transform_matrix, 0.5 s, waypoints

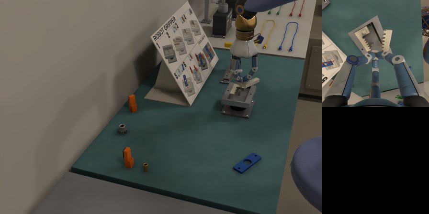R 483 -115 137, -1 1 -100, -71 71 1, 5, tips 0 -9 146, 9 6 146, -10 6 146. Camera 23 1076 817, 47 -70 -54, -84 -54 -4
matrix: -0.708 -0.706 -0.007 0.483 -0.706 0.708 0.011 -0.115 -0.003 0.013 -1.000 0.137; gripper: 0.005; thumb: 0.000 -0.009 0.146; index: 0.009 0.006 0.146; middle: -0.010 0.006 0.146

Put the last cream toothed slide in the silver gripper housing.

matrix: -0.295 -0.955 -0.003 0.481 -0.955 0.295 0.020 -0.079 -0.019 0.008 -1.000 0.108; gripper: 0.003; thumb: 0.000 0.006 0.137; index: -0.011 -0.006 0.132; middle: 0.009 -0.004 0.133
